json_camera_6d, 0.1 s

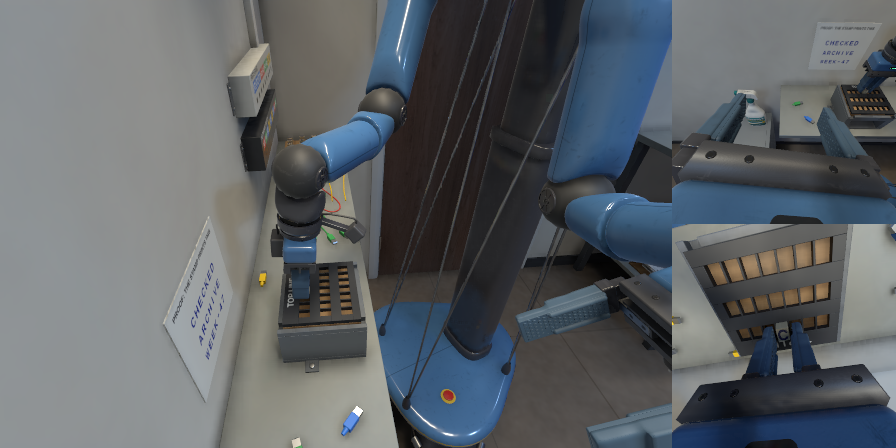R -62 109 600, -5 81 58, 6 58 -81, 22. L 182 118 268, -89 40 22, 2 -46 89, 94. Base. Camera 552, -3 -80 -59
{"right": {"position": [-0.062, 0.109, 0.600], "rotation": [0.997, 0.006, 0.079, 0.061, 0.580, -0.813], "gripper": 0.022}, "left": {"position": [0.182, 0.118, 0.268], "rotation": [-0.455, -0.795, -0.401, 0.018, -0.459, 0.888], "gripper": 0.094}, "base": [0.000, 0.000, 0.000]}

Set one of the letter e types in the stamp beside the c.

{"right": {"position": [-0.063, 0.100, 0.594], "rotation": [0.997, 0.006, 0.079, 0.061, 0.580, -0.813], "gripper": 0.022}, "left": {"position": [0.182, 0.118, 0.268], "rotation": [-0.455, -0.795, -0.401, 0.018, -0.459, 0.888], "gripper": 0.094}, "base": [0.000, 0.000, 0.000]}
